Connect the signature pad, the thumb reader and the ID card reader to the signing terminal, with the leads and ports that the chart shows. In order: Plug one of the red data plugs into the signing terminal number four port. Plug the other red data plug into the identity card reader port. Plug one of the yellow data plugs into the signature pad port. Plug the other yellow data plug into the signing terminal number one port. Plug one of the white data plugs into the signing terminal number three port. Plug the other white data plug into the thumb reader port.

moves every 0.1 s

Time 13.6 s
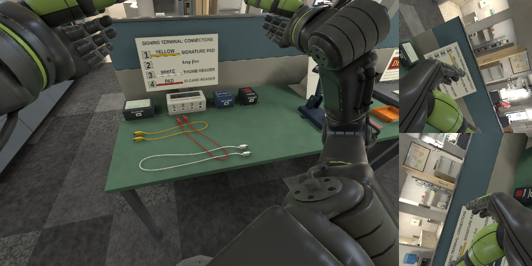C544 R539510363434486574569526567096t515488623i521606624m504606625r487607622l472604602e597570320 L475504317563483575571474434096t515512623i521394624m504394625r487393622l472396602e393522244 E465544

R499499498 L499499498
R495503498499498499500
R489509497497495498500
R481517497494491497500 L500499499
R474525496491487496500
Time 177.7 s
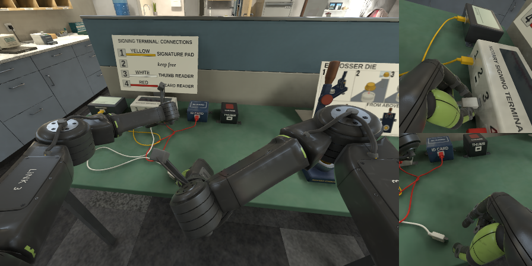C540 R492597319452580537561500579016t515525624i515569626m506544574r490540566l478539559e568546304 L451602410502561579599489506004t511468625i517442627m507455563r490457556l478458551e429558315 E505539

L500498492i501514495
hold
L500498498t505487497i502514496
Lt504488497i502513496
hold
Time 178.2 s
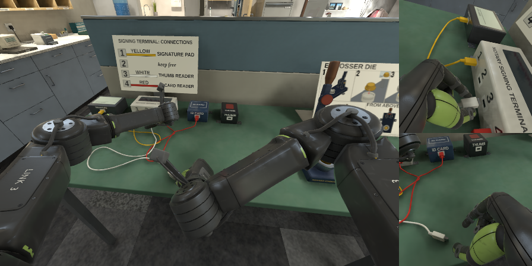C540 R491597319452580537561500579016t515525624i515569626m506544574r490540566l478539559e568546305 L451602408502561579599489506005t512469625i516442627m507455563r490457556l478458551e428558315 E505539

hold
L500499498504502502500m500500501r500500501l501501501
L500500497510506504500
L500501496513508505500e485502495
L500500496514508505500e488498496
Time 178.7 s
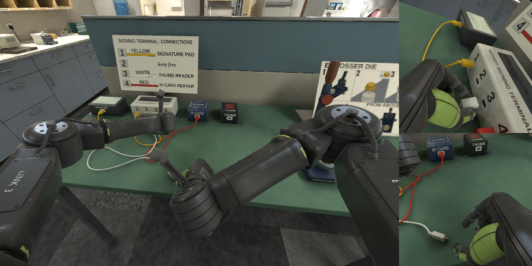C539 R491597319452580537561500579016t515525624i515569626m506544574r490540566l478539559e568545305 L451602407506549587600495497005t512469625i516443627m507455564r490457557l479459552e424558314 E505539

L501499497510506504500e494497498
L501499498
L501500499501501500500
hold
hold
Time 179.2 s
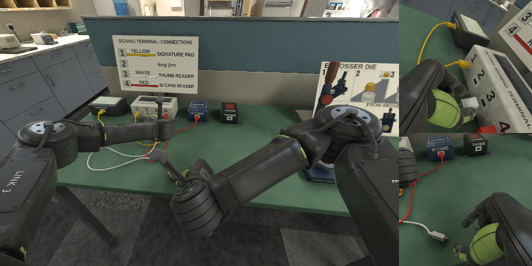C539 R492597319452580537561500579016t515525624i515569626m506544574r490540566l478539559e568546305 L451602407508543590600497492005t512469625i516443627m507455564r490457557l479459552e421558313 E505539

L501498499499500500500
L501496500493500501500
L500495501486499501500
L501494501483499501500
L501494501482500501500
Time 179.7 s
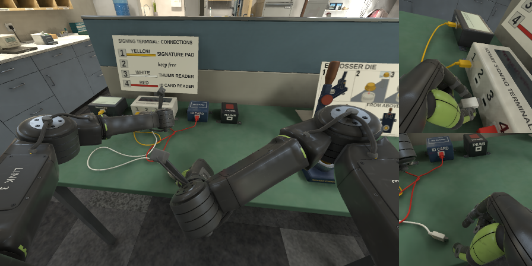C539 R492597319452580537561500579016t515525624i515569626m506544574r490540566l478539559e568546305 L451602407507561579600497493005t512469625i516443627m507455564r490457557l479459552e423555314 E505539

L500495502482500501500
L501495502483500501500
L501497500490500500500
L501498499497500500500
hold
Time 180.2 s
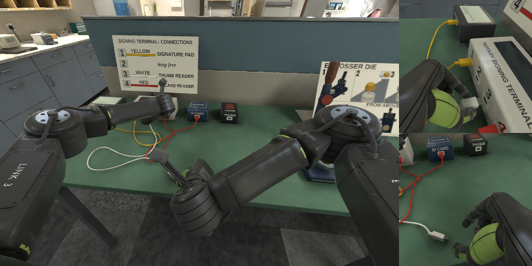C540 R491597319452580537561500579016t515525624i515569626m506544574r490540566l478539559e568546305 L451601408506575565600497494005t512469625i516443627m507455564r490457557l479459552e428552315 E505539

hold
L500498501499500500500t504486496i503514495r500501500
L500499503498501499500t504482495i503518494
L501499504498500498500m500500499r500500499
L501499503l500499499
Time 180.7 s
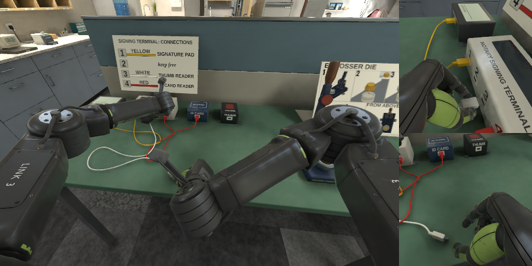C539 R491597319452580537561500579016t515525624i515569626m506544574r490540566l478539559e568546305 L451601409508577563600495494005t512469625i516443627m507455563r490458557l479459552e429552315 E505539

L501498502500499499500t504481495
L501499502500499499500
L501499503500499499500
L501499503500499499500
L501498502500499499500
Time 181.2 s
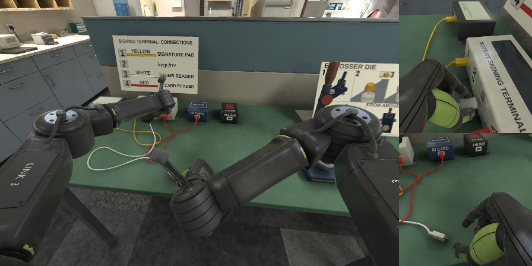C539 R491597319452580537561500579016t515525624i515569626m506544574r490540566l478539559e568546305 L451601411508577563600493496004t510468625i516443627m507455563r490457556l478458551e431553316 E505539

hold
Lt508482495
hold
L502499501t509479494i504521492
L502499503501496498500t510471489i506529486
L503498504500492496500t510470488i505532484
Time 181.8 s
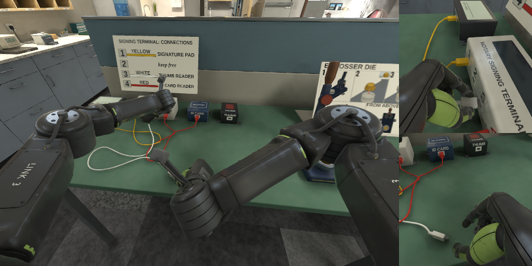C539 R492597319452580537561500579016t515525624i515569626m506544574r490540566l478539559e568546305 L451601411507577563600492499003t510467625i520443627m507455563r490457556l478458551e433553317 E505539

L505497505500491496500i502532484
L505498505500491497500t513470488i505531485
L504498505501494498500t515470488
L504498506501498498500
L504498508501500499500
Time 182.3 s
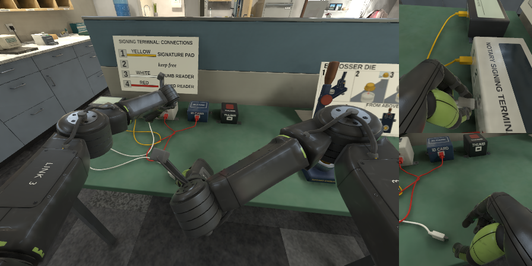C539 R492597319452580537561500579016t515525624i515569626m506544574r490540566l478539559e568546305 L451601413503578563598486512001t505465623i516443627m507455563r490457556l478458551e441555318 E505539

L504498508t518472489
Lt513473489
hold
hold
L504498504501496499500t513471489i506534484
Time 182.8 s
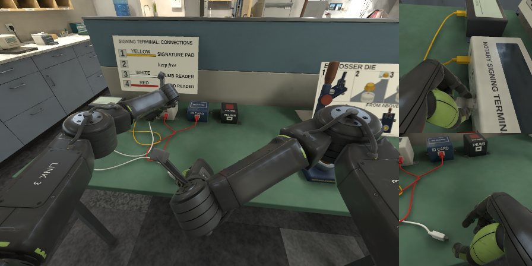C539 R492597319452580537561500579016t515525624i515569626m506544574r490540566l478539559e568546305 L451601414503578563598486512001t505465623i516442627m507455563r490457556l478458551e443555318 E505539

L504498504501491498500
L505499503501490497500
L504499503501492498500i506535483
L503499501501495499500e544507494
L503499500
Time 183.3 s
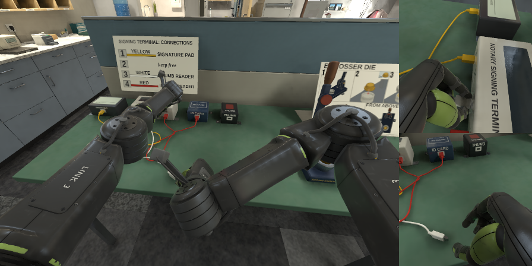C539 R491597319452580537561500579016t515525624i515569626m506544574r490540566l478539559e568546305 L452601415496578563595482527000t502462622i517442627m507455563r490457556l478458551e463558317 E505539

hold
hold
hold
L503499499t515476492i505532486r500499499e477497504
L502499495t512484496i503523492e458492507
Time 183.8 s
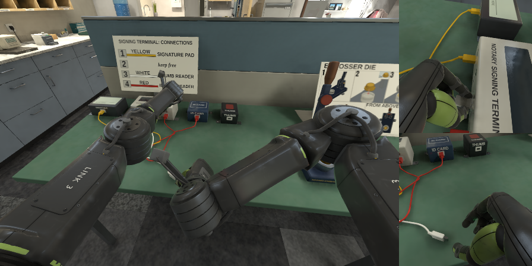C539 R491597319452580537561500579016t515525624i515569626m506544574r490540566l478539559e568546305 L452601414496577563594483528000t502462622i517442627m507455563r490457556l478458551e460558317 E505539

L502499495t504495499i501508498r500501500
Lt499499499i501499500r500501501
Lt499500498i501496500
L502498496t499502499i500494500
L502496495t506510501i498483499m500501505r500502503l500502503
